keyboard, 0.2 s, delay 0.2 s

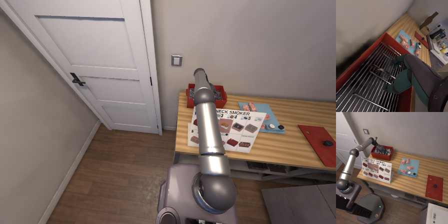R 337 679 710, 0 100 2, 100 0 -7, 62, tips 15 9 125, 24 86 126, 6 86 126, -10 41 65, -22 39 58. Base. Camera 792, 0 80 60, 100 0 0

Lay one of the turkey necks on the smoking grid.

> d12 r9 s7 k1 q8 z34 index 0 3 -1
